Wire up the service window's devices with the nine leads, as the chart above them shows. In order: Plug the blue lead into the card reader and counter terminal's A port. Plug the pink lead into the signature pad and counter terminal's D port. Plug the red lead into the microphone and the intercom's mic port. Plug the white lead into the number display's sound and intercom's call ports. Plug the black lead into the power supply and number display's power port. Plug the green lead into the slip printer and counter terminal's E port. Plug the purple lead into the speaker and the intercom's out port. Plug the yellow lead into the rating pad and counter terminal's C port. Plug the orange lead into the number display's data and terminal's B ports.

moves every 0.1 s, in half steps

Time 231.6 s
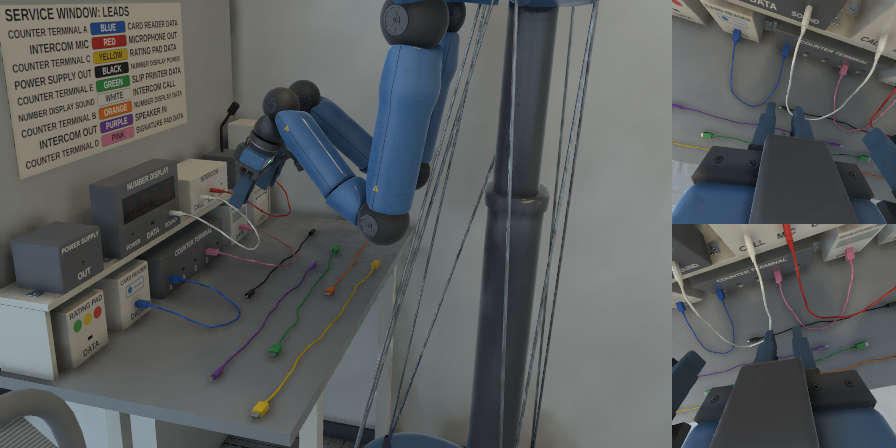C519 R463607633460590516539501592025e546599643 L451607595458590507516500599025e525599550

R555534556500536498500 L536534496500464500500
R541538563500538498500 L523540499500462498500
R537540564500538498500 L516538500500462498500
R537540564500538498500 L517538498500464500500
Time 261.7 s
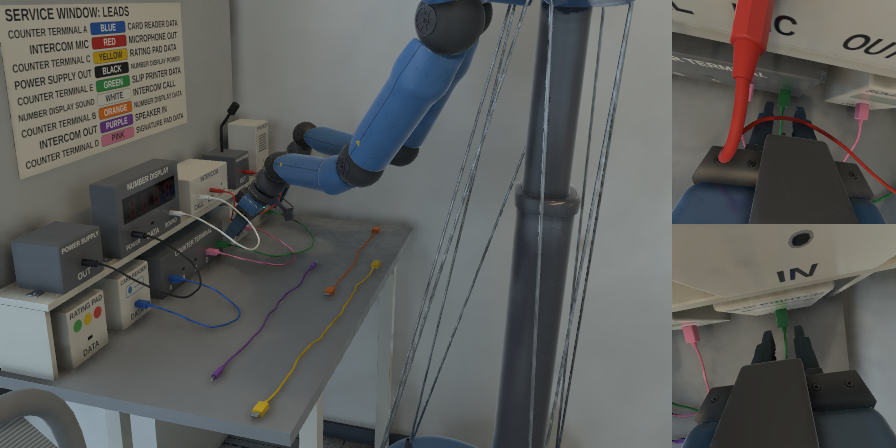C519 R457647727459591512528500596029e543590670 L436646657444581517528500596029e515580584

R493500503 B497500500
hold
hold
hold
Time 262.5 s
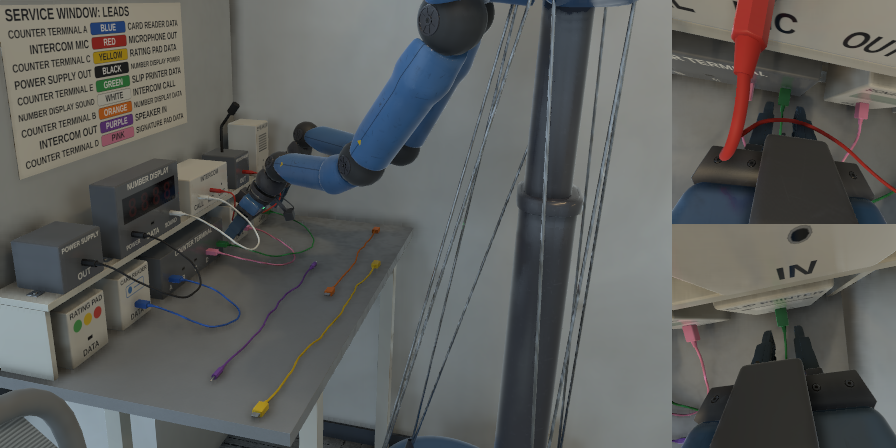C519 R459646727459591512528500596029e544591669 L437646656444581517528500596029e517581583

R579488477 L575500478
R593486472 L586496473
R597486469 L593498470
R596488469 L591500470500498500500
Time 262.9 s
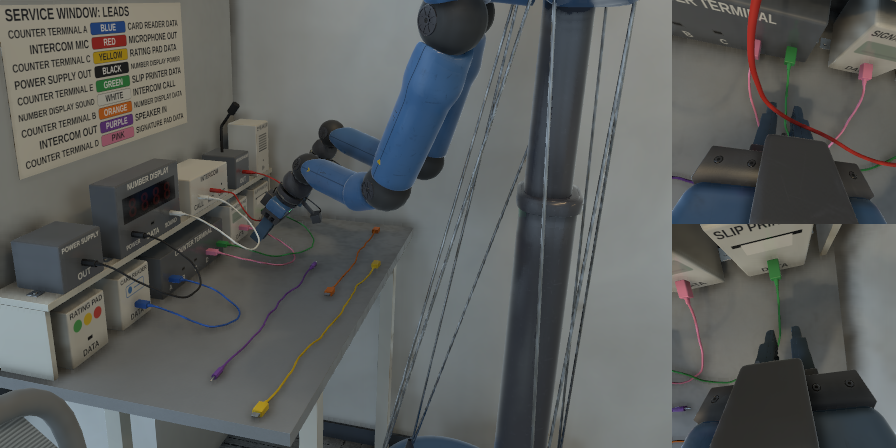C519 R478644721459590512528500596022e559597659 L456646651444581517528500596022e530591573

R591490463500506500500 L584502456500492500500
R582492457500514500500 L572504439498486500500
R555496449500522498500 L544504418499478498500
R530500443499530498500 L517502401499470496500
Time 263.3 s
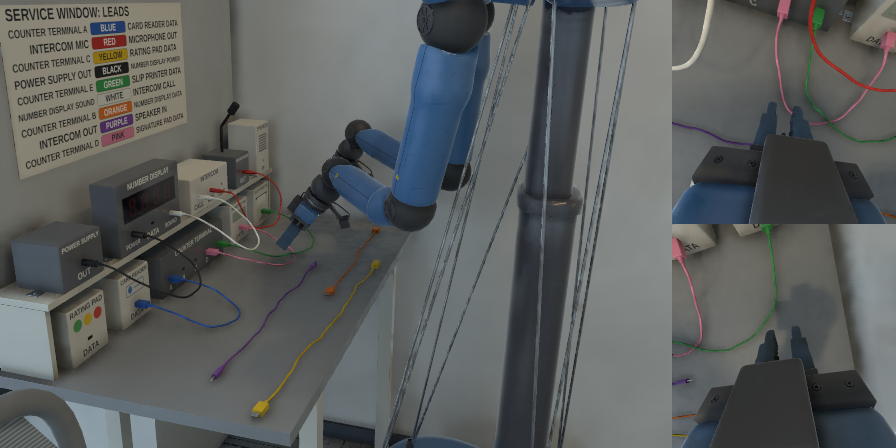C519 R495642712460590516537500593022e573600646 L471646638443581511519500598022e540597560

R507504442498534500500 L496504394499466496500
R496508446500536500500 L481504395499466496500
R492508447500536500500 L477504396499464496500
R491506449500534500500 L481504397499464496500
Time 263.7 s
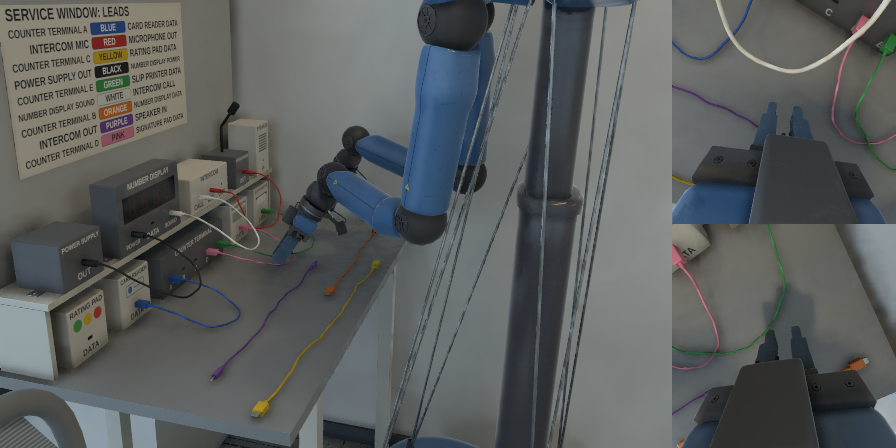C519 R495643700466591526561500579022e580600640 L468647615445583496493500600022e543599549

R494506447500534500500 L483502397499464496500
R494506445500536500500 L481502397501464496500
R494506445500536502500 L481502395501464496500
R494506445498536501500 L481502395501466496500
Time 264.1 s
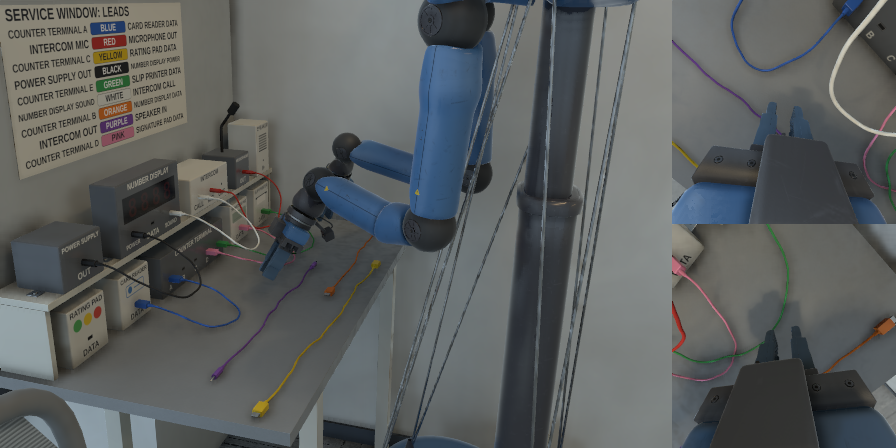C519 R493644688474590534580500560022e583599641 L464647592451585483467499594022e546600543

R494508445498536500500 L482504399501466496500
R492506447500536500500 L482504399500464498500
R492506445500534500500 L480502399500464498500
R494506445498534500500 L483502397501466496500
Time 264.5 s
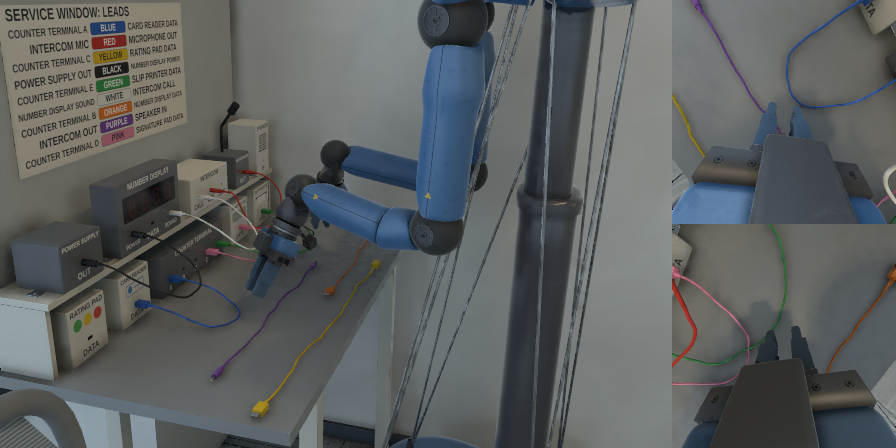C519 R492646676484590540593500537022e580600643 L460648570459587472443499582022e549600540

R494508445498536500500 L483502397501466496500
R495506443498536500500 L482502399501464496500
R495506443500536500500 L482502399500464498500
R495506443500536500500 L482502399502466499500
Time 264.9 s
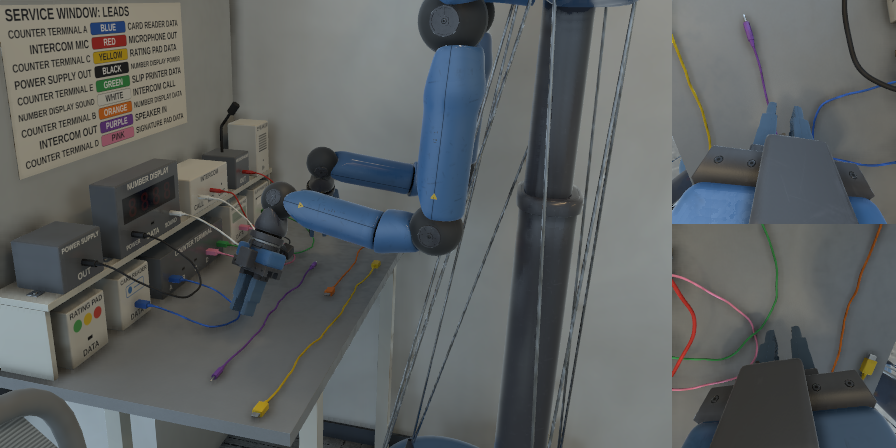C519 R491647663496590543599500510022e573600644 L456649548470589464423500564022e548600540

R494506445498536500500 L482502399502466499500
R495506443498536500500 L482502399502464499500
R495508443500534500500 L483502404503466497500
R494510447500532500500 L484504408503468497500
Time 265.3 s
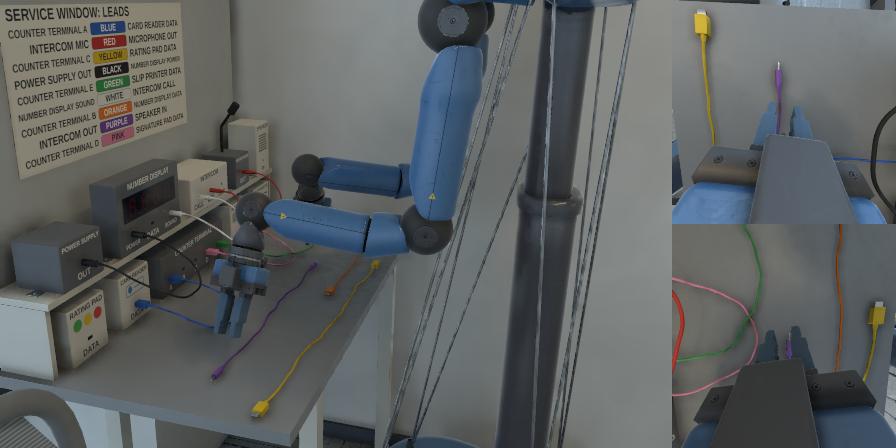C519 R489649651507590542599500484022e564599642 L453650526482590461409500542022e543600540

R495516458498526501500 L486512427500474500500
R497520470498518501500 L489518450500482500500
R499514485498510500500 L496512474
L498502491500498500500
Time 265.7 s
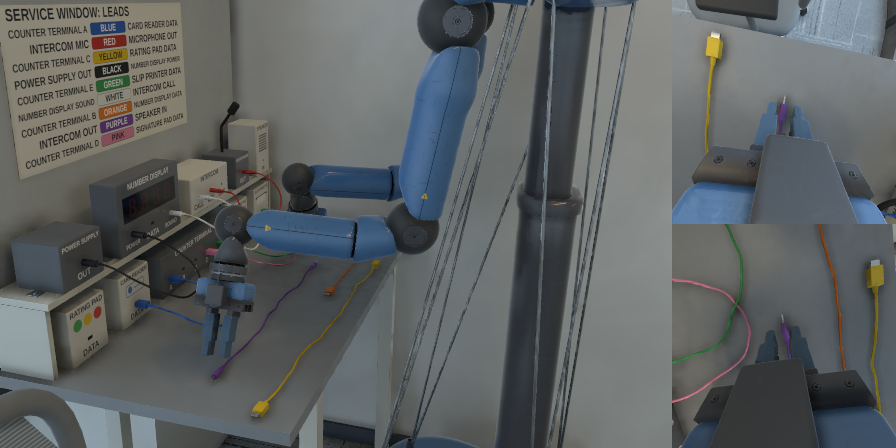C519 R489652644513591540595500469022e559598640 L451653514488591460404500529022e538599539

R502500500500500500500 L500500500
R502500500
hold
hold
R498500500
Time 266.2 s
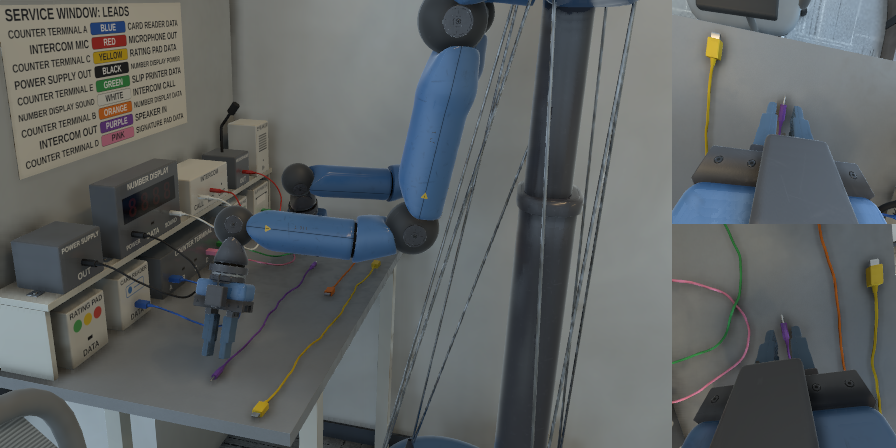C519 R489652644513591540595500469022e559598640 L450653514488591460404500529022e537599539

L498500500
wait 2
L500500500
hold
R502508500 L501508504500498500500
